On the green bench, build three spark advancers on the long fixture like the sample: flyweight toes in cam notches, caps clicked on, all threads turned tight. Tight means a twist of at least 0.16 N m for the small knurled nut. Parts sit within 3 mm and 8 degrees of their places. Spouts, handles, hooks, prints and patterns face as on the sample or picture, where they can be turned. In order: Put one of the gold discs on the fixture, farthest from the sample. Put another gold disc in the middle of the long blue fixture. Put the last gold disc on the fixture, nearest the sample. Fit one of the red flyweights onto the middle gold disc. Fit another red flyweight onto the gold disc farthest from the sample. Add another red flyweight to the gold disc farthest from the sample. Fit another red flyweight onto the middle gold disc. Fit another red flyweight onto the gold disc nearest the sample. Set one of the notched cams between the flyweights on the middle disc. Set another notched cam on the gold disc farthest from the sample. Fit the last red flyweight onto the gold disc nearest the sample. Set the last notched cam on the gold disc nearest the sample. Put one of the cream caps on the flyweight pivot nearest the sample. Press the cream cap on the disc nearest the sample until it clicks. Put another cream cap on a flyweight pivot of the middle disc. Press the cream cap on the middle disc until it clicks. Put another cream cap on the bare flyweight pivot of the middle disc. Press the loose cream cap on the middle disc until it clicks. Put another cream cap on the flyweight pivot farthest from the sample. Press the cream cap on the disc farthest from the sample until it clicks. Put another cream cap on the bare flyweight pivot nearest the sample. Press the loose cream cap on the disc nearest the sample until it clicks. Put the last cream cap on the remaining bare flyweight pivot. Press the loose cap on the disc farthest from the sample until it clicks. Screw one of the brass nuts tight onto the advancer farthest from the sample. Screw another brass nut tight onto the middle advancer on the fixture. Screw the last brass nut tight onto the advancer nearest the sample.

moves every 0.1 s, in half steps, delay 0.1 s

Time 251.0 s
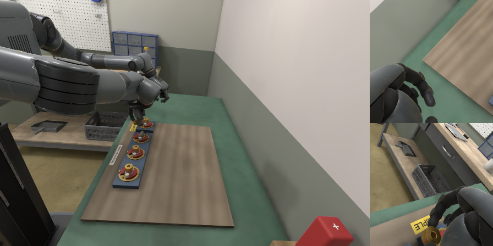C530 R455610429499600501440499580010t517527608i525563609m506544564r487542557e450532330 L476600477500600500403500524005t517469607i525438609m506457574r487460567e364559493

R532500448498418500500e486514546
R525500457498434500500e489504545
R518500468498452500500e491500535
R511502482498472500500e494498525
R506504493
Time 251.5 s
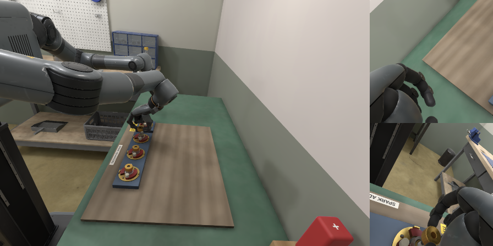C530 R461610418497600500405497532010t517527608i525563609m506544564r487542557e447536339 L476600477500600500403500524005t517469607i525438609m506457574r487460567e364559493

R502504499499498498500
hold
hold
hold
R500502500500500502500
R501506502499500506500
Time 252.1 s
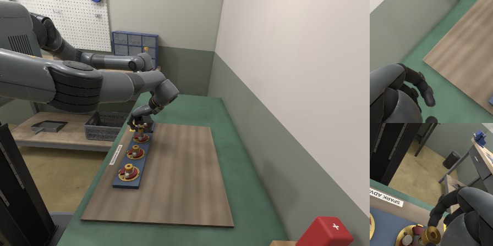C530 R462611417498600500404498529010t517527608i525563609m506544564r487542557e447536341 L476600477500600500403500524005t517469607i525438609m506457574r487460567e364559493

R500510502
R500510500
R500508500
R500506500
R500506500
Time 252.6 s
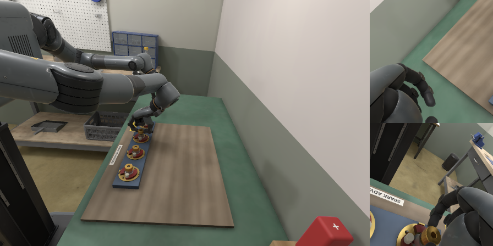C530 R462613418495600499405496529010t517527608i525563609m506544564r487542557e446538343 L476600477500600500403500524005t517469607i525438609m506457574r487460567e364559493

R500506500
R498506500
hold
R500500500
R500500502
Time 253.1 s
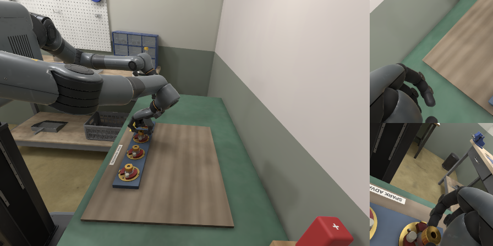C530 R462614417495600499405496530010t517527608i525563609m506544564r487542557e445539344 L476600477500600500403500524005t517469607i525438609m506457574r487460567e364559493

hold
hold
hold
hold
R500500502502524499500
R501500502503552497500t501504499i499493497m500501499r500501499
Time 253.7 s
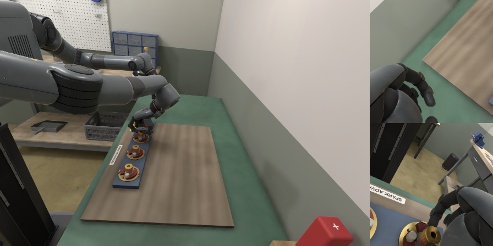C530 R462614418496600499405496532010t517527608i525563609m506544564r487542557e445539344 L476600477500600500403500524005t517469607i525438609m506457574r487460567e364559493

R502500499503582497500t501505498e526492397
R503502497500600498500t501504498
R503500497500592500500t501504499i499494498
R502500499502572500500i500493497e510460445
R502502499502564500500t502505498e511438472
